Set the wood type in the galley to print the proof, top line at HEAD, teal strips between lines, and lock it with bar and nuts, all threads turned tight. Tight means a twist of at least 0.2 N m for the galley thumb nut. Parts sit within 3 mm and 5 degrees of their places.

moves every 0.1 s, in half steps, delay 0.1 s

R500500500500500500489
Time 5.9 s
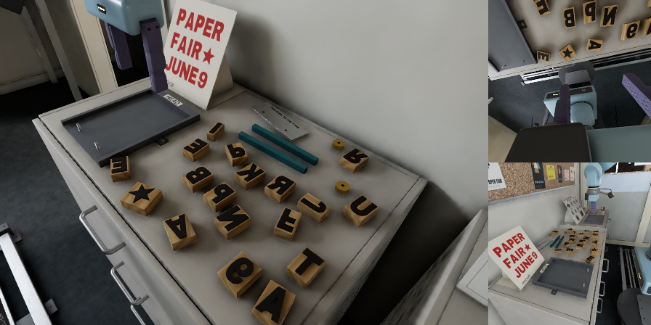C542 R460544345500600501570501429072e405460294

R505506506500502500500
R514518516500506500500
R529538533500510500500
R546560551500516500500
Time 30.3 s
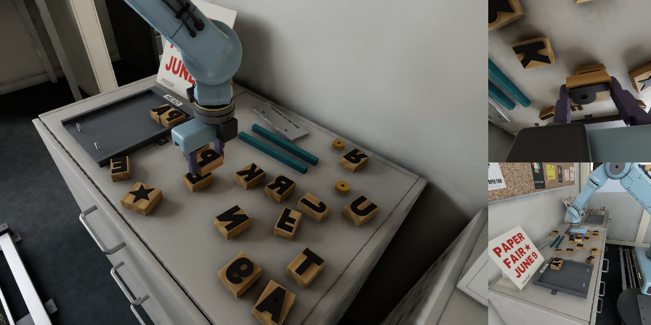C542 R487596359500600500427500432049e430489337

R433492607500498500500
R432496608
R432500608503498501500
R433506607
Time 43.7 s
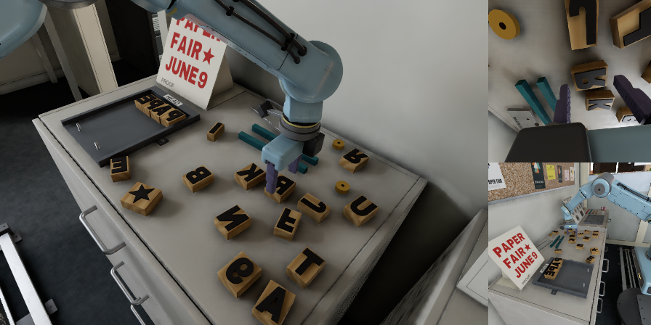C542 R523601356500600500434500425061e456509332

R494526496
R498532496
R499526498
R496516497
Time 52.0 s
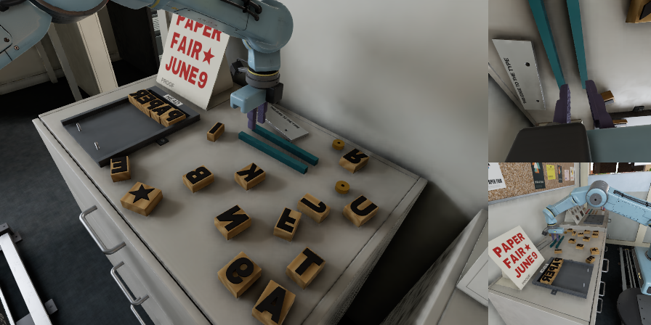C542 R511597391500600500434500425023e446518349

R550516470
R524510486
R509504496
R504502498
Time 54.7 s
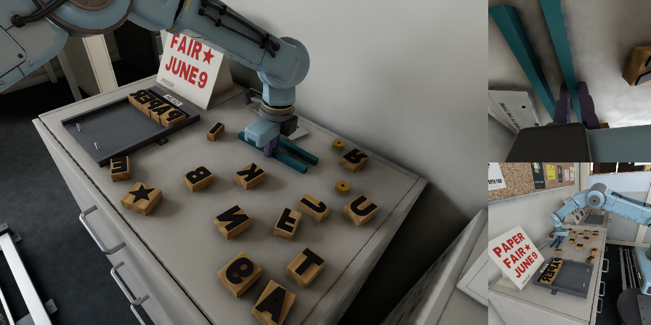C542 R516608380500600500435500424012e452521344

hold
R500498500
R500488500
R500476500
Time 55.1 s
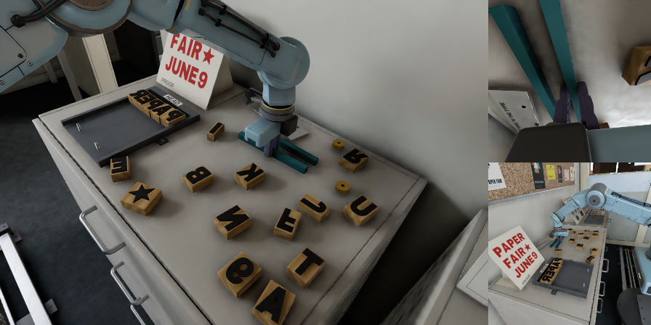C542 R516608380500600500435500424012e452520344

R500464500
R496460502
R481464507
R459470515
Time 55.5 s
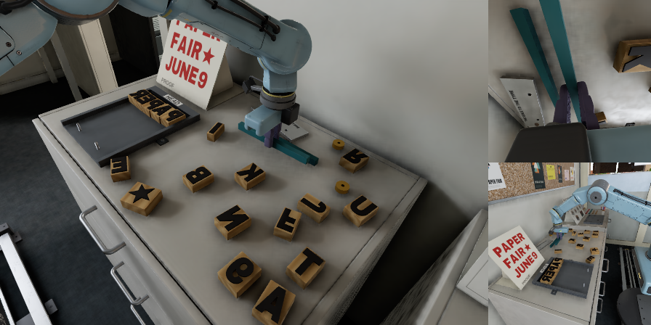C542 R516601380500600500435500424012e451517344

R427474528501502502500
R403476537504504503500
R388480544504504503500
R385486543502504504500
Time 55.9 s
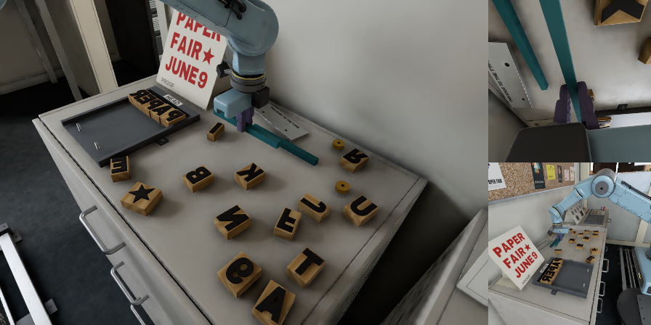C542 R501595385499600501434500425012e440507346

R385492543502502504500
R384494544504502503500
R382500545502504504500
R382504545503504505500
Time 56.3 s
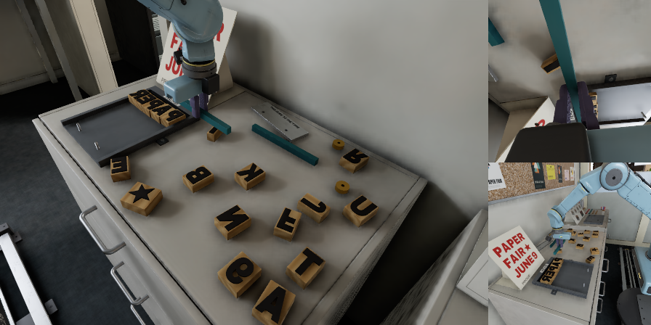C542 R472593396497600504432500427012e424498349

R382510545
R384514544504502503500
R392520542504504503500
R406520536502504504500
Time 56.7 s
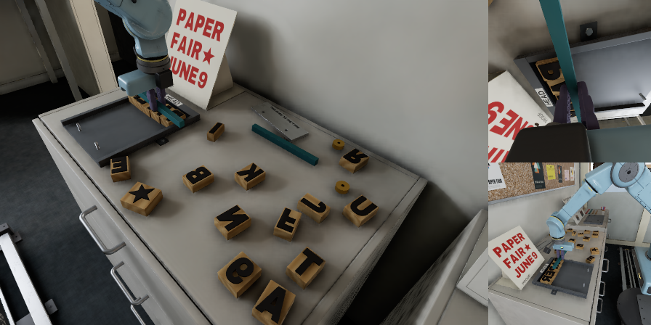C542 R447595406494600506430500429012e410495353

R429520527502502504500
R459514515
R483506506
hold
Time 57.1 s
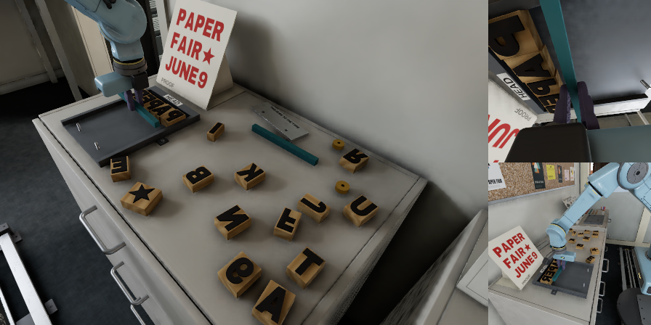C542 R434599410492599507429499430012e402496356

R501500502
hold
R500500500
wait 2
R500508500
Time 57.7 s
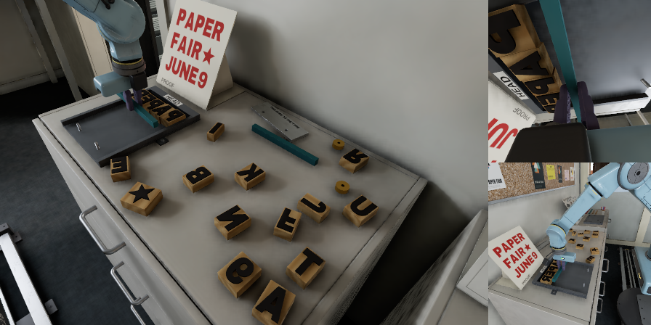C542 R433599411492599507429499430012e401496356

R500516500
R499522498
R501522497
R505514496499500498500
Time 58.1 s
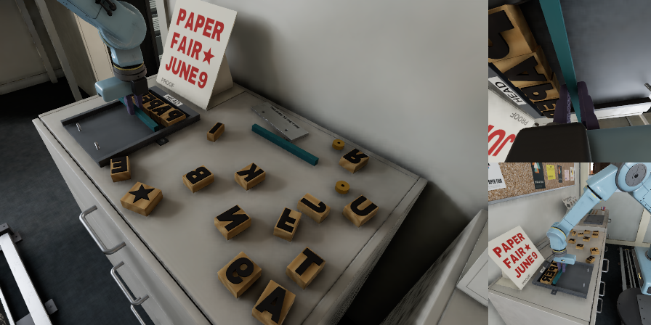C542 R433603410492599507429499430012e402497357

R506508495
R505504496499500498500
R503506496496500495500
R503506496495500494500
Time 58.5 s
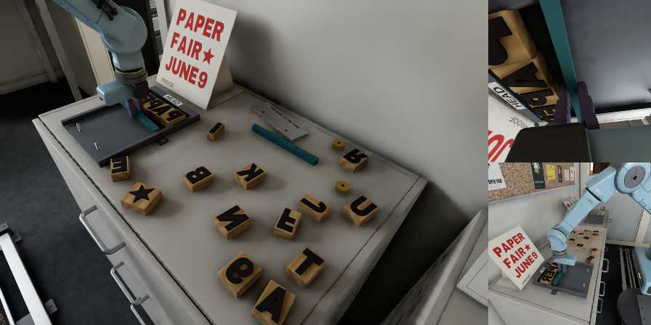C542 R434604410494600506429500430012e402499358

R503506496495500494500
R502508499493500494500
R502508499493500494500
R502506499496500495500
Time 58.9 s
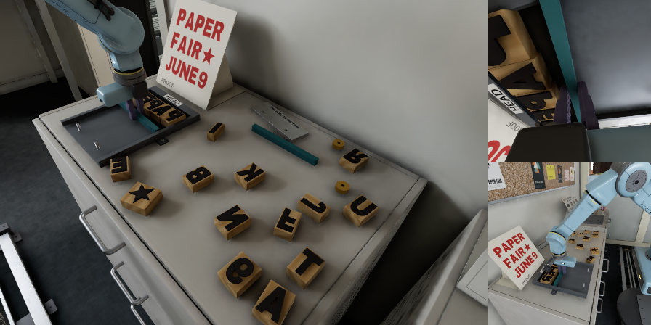C542 R434606410498600501429500430012e399501360

hold
hold
hold
R502500499500500500510
R502500499500500500505
